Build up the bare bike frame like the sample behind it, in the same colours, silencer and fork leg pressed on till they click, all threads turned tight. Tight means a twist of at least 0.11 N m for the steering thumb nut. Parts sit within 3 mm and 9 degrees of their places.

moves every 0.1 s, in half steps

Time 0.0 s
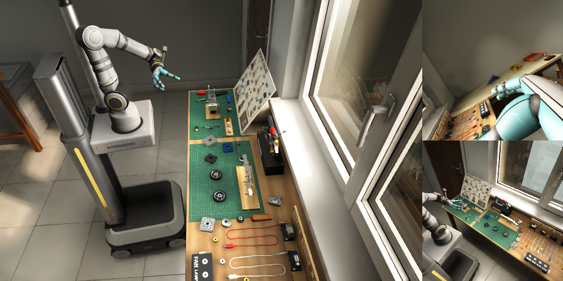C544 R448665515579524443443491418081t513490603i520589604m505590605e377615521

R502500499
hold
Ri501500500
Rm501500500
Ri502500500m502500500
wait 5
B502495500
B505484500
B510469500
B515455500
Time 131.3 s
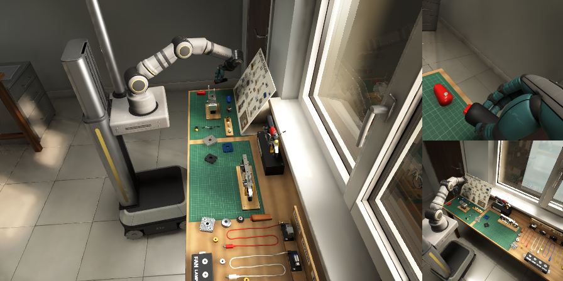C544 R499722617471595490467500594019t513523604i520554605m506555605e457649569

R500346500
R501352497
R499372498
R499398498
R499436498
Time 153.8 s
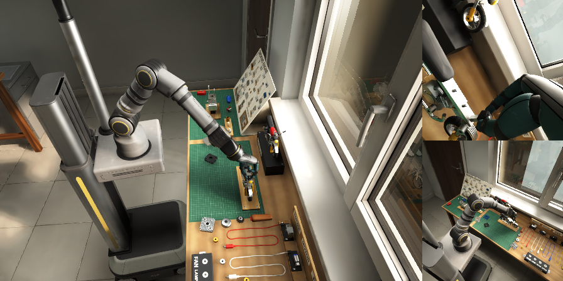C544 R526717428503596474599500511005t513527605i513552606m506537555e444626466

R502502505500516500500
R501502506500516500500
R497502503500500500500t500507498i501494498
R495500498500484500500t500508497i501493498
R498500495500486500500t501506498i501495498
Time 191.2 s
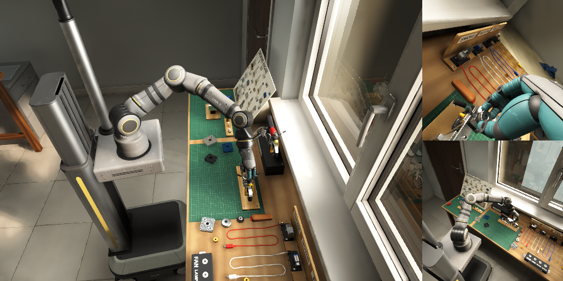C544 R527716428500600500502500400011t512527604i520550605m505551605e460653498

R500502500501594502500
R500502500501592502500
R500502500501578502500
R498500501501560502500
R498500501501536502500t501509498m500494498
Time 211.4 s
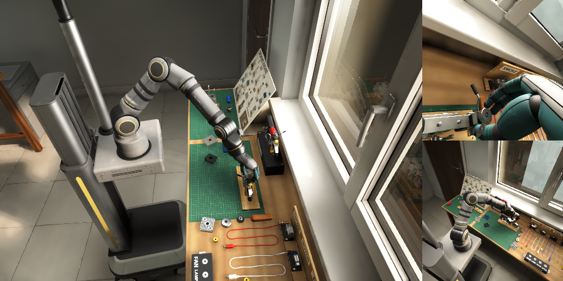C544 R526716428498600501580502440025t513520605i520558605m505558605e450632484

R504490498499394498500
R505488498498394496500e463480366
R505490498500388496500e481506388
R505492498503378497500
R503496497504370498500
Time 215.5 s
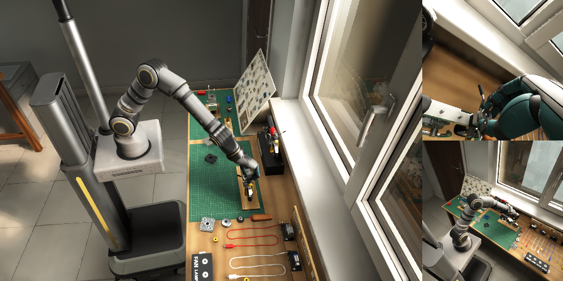C544 R526716428500600501593501463010t512529604i520552605m506551604e445626468

R502500499498586501500
R503498501498588501500t504512496i499494498
R503496501496588502500
R503496501496588500500
R504498500496588502500
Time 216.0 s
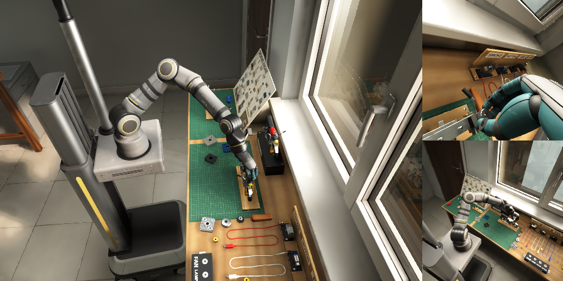C544 R526716428500600501546501411010t514529604i520552605m506550604e455641496

R504498500496588502500
R503498501498588501500
R502498499498586501500
R502500499498586501500
R502500499499588503500
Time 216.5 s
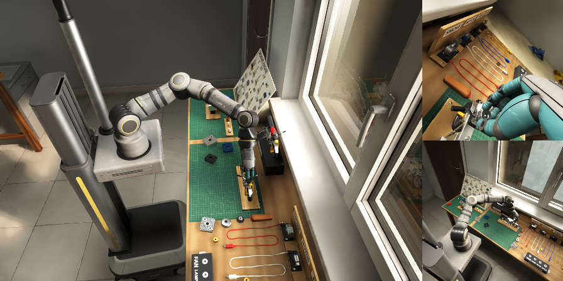C544 R526716428501600500483501401011t514528604i520552605m506550604e463660499

R502498499499588503500
R501500497499578503500
R499500498501564502500
R499500498500544500500
Rt502513496m499496499
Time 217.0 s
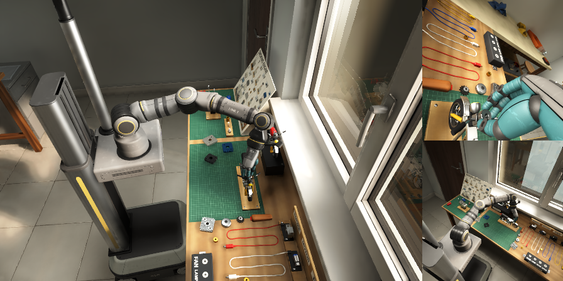C544 R526716428500600500438500421011t513528604i520552605m506550604e469667485

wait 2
Rt502512496m500497499
Rt501506498i500497499m500499499
Rt500499500i500501500m500501500
Rm500501500
Rt500499500i500502500m500502500
Rt500499500i500503500m500503500
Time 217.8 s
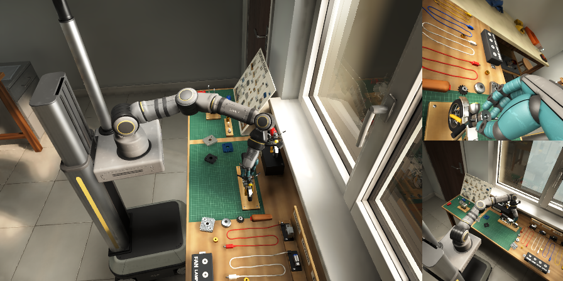C544 R526716428500600500437500422014t513526604i520554605m505552605e470668483

Rt500497500i500504500m500504500
Rt500494499i500504500m500505500
Rt500495500
Rm501503500
Rm501502501
R500498500500486500500
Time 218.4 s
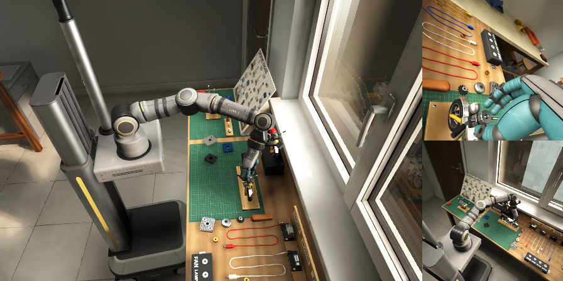C544 R526716428500600500437500422025t513520604i520558605m505557605e470668483

R500498500500464500500
R500498500500430500500e474474581
R500498500500400500500
R499498498500378500500
R497498499500368500500
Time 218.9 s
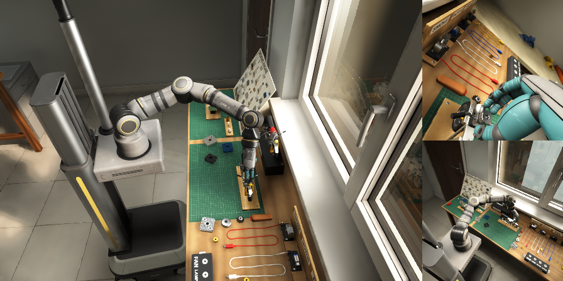C544 R527716428500600501484501401026t513520604i520558605m506558605e464661498

R497496499498364501500
R497494499498364501500
R499492498499370498500
R499494498499378498500
R502492499499386498500
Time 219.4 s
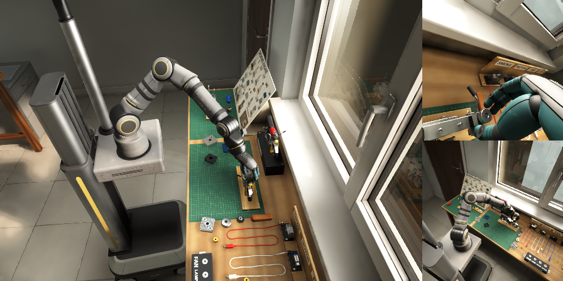C544 R526716428499600502573502432026t513520604i520558605m506558605e451633486

R504488498498388496500e446444338
R505486496498390496500e460478358
R505488496501384497500e479504383
R505494496501376497500
R504496498504368498500
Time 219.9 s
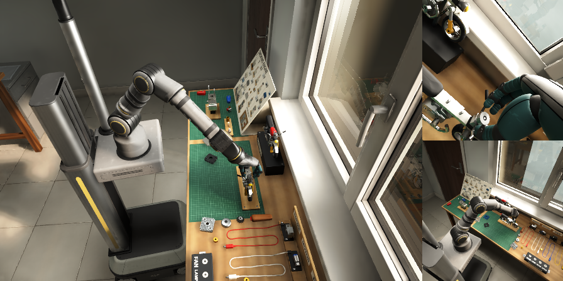C544 R526714428499600499600501509026t513520604i520558605m506558605e443627457

R503500497504364498500
R501502497504362498500
R498508496503364501500
R497510497503378501500
R497512497501400502500
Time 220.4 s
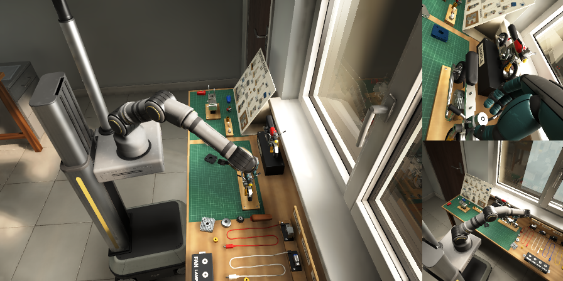C544 R527715428500600500546500589026t513520604i520558605m506558605e454645442

R497508499500434500500
R498504501500466500500
hold
hold
hold
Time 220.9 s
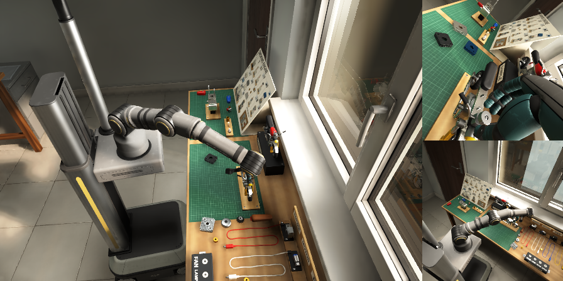C544 R526716428500600500518500598026t513520604i520558605m506558605e458656440

hold
hold
R501500502
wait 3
Rt500504500i500498501m500496500
Rt500505500i500496501m500494500
Rt500505500i500496500
Rt500505500i500493500m500495500
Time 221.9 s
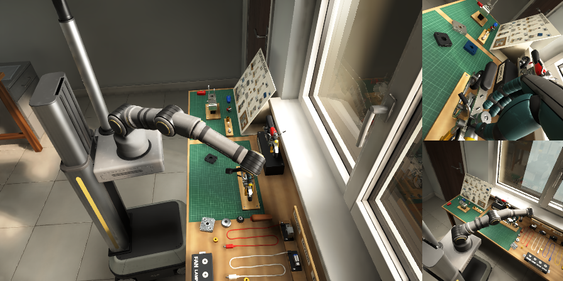C544 R527716428500600500519500598018t513524605i520555606m506553606e458656440

Rt500500499i500498500m500499500
Rt500504499i500497499m499498499
Rt501509497i499496498m499496498
Rt501514496i499494498m499494497
R501500502500502500500
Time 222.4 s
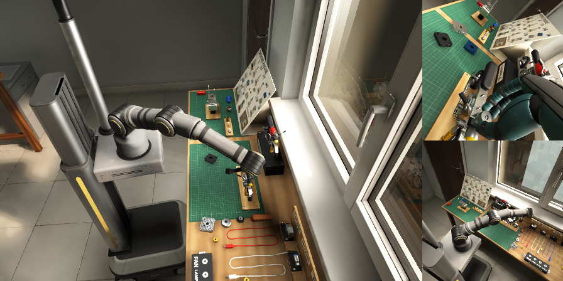C544 R527716428500600500519500598012t513526604i520550605m505550605e458656440

R501500502500516500500t501513496i499495499m500495498
R501498502500532500500t501513496i499495498m500495498
R500498500500556500500
R500498500500572500500
R500498500500584500500
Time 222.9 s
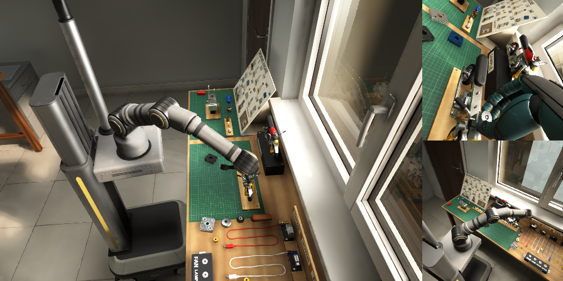C544 R527716428500600500539500592011t512526604i519549604m505549604e454646442

R500498500500586500500
R500498500500588500500e466432541
R500500500500586500500
R500500500500588500500
R500498500500586500500
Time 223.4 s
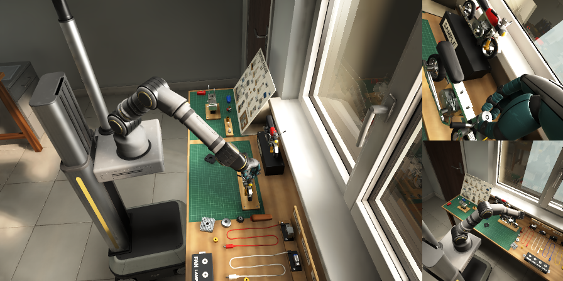C544 R527716428500600501590500545010t512527604i520549604m505550604e446632450

R500498500498588501500
R500498500498586501500
R500500500498586501500
R500500500500586500500t503511497
R500502500500588500500t503512496i499494498m500494497
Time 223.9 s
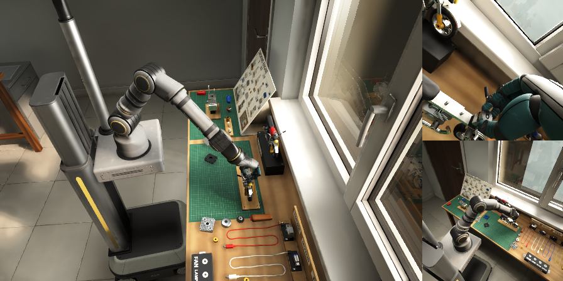C544 R526716428499600500598501482010t512528604i520550604m505550604e444626462

R500502500500588500500
R500502500498588501500
R500500500498586501500m500494498
R503498501498586501500
R503498501498586501500
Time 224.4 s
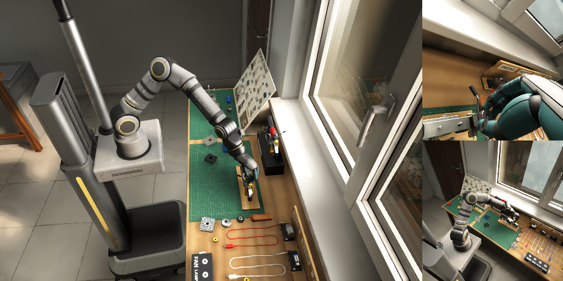C544 R526716428500600502567501426010t513528603i520550605m505550604e452635489

R503498501496588502500e543616597
R501498502496588502500
R501498502498588501500
R501500502500588500500
R500500500500588500500
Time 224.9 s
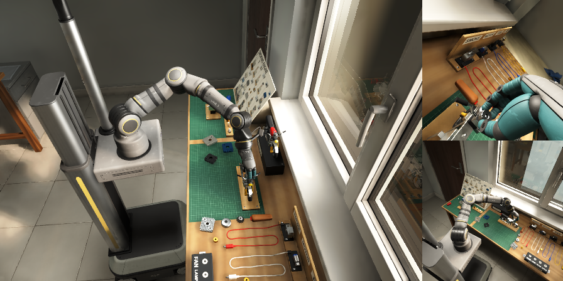C544 R526716428500600500509500400010t512528603i520550605m505550605e460656501

R500500500500588500500
R500500500500588500500
R500500500501584502500
R500500500501572502500
R500500500501554502500
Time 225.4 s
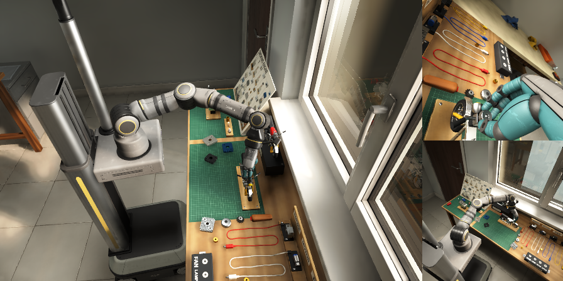C544 R527716428500600500449500414010t512528603i520550605m505550605e468667489

R500498500500532500500t503509498m500495498
Rt502507498i499495499m500496498
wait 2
R500500500t501505499i499496499m500497499
Rt500501500i500499500m500499500
Rt500499500i500501500m500501500
Rt500499500i500502500m500501500
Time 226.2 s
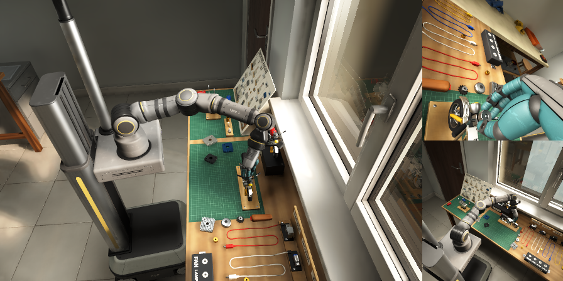C544 R527716428500600500437500422013t512526604i520552605m505551605e470668483

Rt500498500i500502500m500502500
Rt500498500i500503500m500503500
Rt500495500i500505500m500506500
Rm500506500
Rm500504500
hold
R500498500500496500500
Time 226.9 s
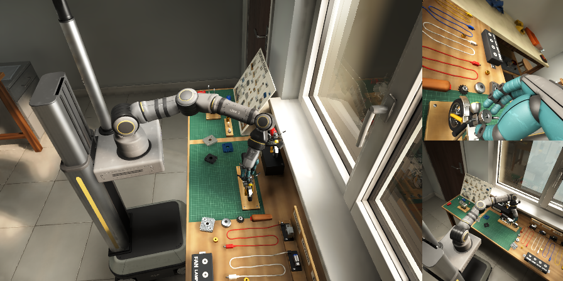C544 R527716428500600500437500422024t512521604i520557605m505558605e470668483

R500498500500476500500
R500498500500450500500e482484565
R500500500500414500500
R499498498500388500500
R497498499500370500500
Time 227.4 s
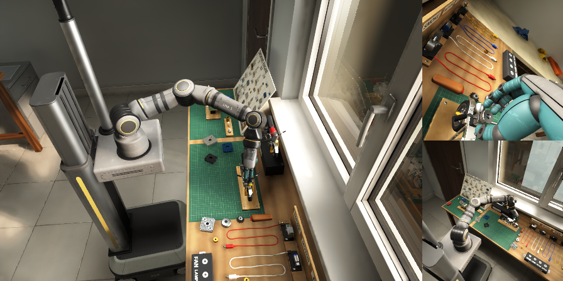C544 R527716428500600501475501403025t512521604i520558605m505558605e465663496

R497496499500364500500e440394537
R497494499500364500500
R497492497499366498500
R498492496499374498500
R499492498499382498500
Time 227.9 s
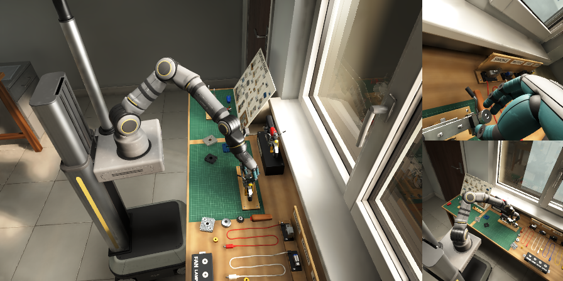C544 R526716428499600502567502426025t512521604i520558605m505558605e452636490

R504490498498388496500
R504488498498390496500
R505488498498388496500
R505490498501380497500e494516396
R505494498501372497500
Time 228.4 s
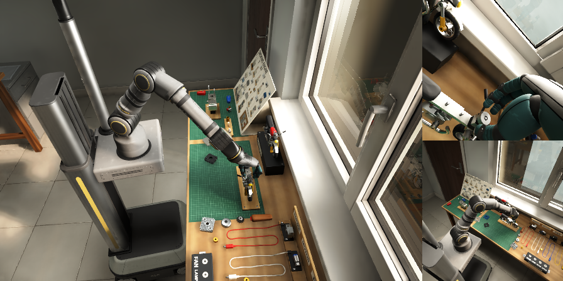C544 R526715428499600499600501500025t512521604i520558605m505558605e443626459

R503498497504366498500
R501502497502364499500
R498506496503362501500
R498510496503368501500
R497512497503388501500
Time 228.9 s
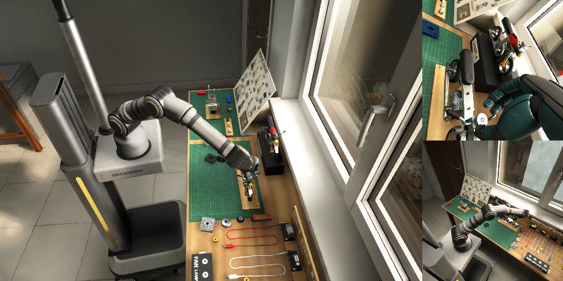C544 R527715428500600499554500584025t512521604i520558605m505558605e453643444

R497510499501416502500
R497506499500450500500
hold
R500500500
hold
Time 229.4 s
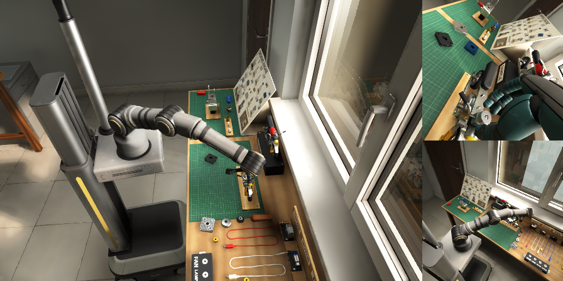C544 R527716428500600500518500598025t512521604i520558605m505558605e459656441

hold
Rt500502500i500496500m500497500
Rt500504500i500495500m500495500
Ri500495500
Rt500504500i500495500m500495500
Rm500496500
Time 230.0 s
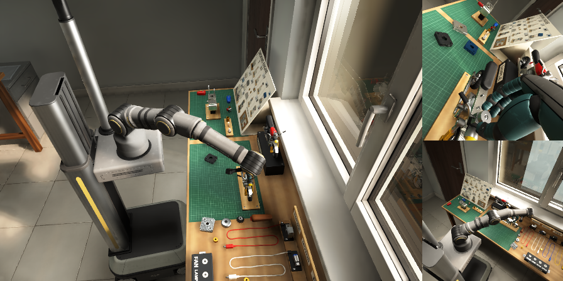C544 R527716428500600500518500598015t512525604i520552606m505553605e459656441

Rt500503500
Rt501501499i499498499m500499499
Rt501507498i499495498m500498498
Rt502512496i498493497m500495497
Rt501513496
R501500502500504500500i499493498
R501498502500516500500
R500498500501532502500t501508498i499495499m500499500
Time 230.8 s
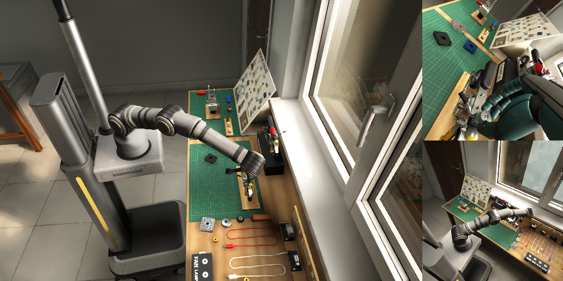C544 R527716428500600500521500598010t512527604i520550605m505549603e458655441

R500498500501554502500
R500500500500572500500t502508498
R498500501500584500500
R498500501500588500500
R500500500500588500500e464432542
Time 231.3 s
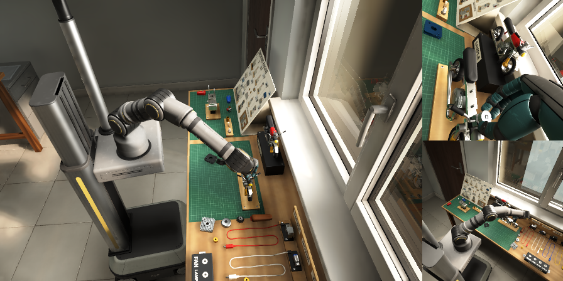C544 R527716428500600501566500575011t511526604i520550605m505550604e451640445

R500500500498588501500t503509498m500497499
R500500500498586501500t503511497i499494498
R498498501500586500500t503512497m499496499
R499500503500586500500t503513496i499493498m499496498
R499500503500586500500t503514496i499492498m499494498
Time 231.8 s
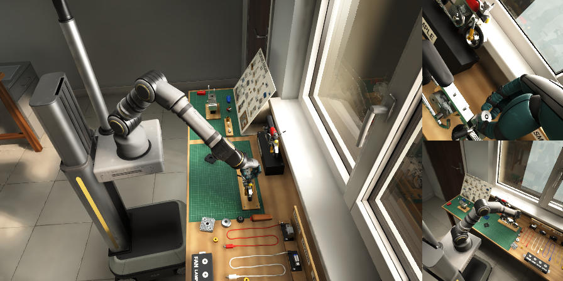C544 R526716428500600501598500520010t511527604i520550605m505550604e445629454

R501500502498586501500t504513496
R501500502498586501500
R501502502498588501500
R501504502500588500500
R501502502498588501500t503511497i498491497
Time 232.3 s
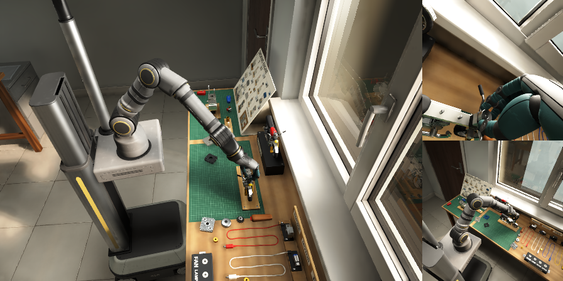C544 R526716428500600501590501457010t512528604i521551606m505549604e446627472

R501502502498586501500
R501500502496586502500
R503498503496586502500t502510497i498492497m500496498
R503498503496586502500t502509497e543618597
R503498503496588502500t502508498i498493498m500497499
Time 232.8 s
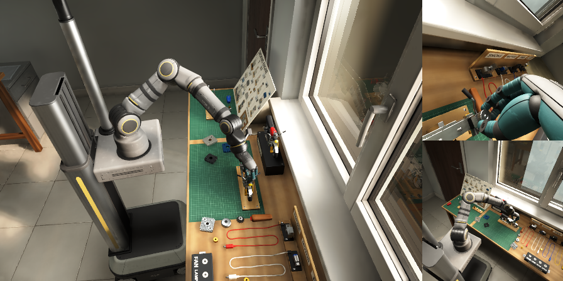C544 R526716427500600501546501411010t512527604i520550606m505548604e456644498

R502500504498588501500m500498499
R502500504499588503500t503511497i499493498m500497499
R501500502499588503500i499493497m500496498
R501500502499586503500t503509497
R501500502499586503500t503507498i499494498m500496498
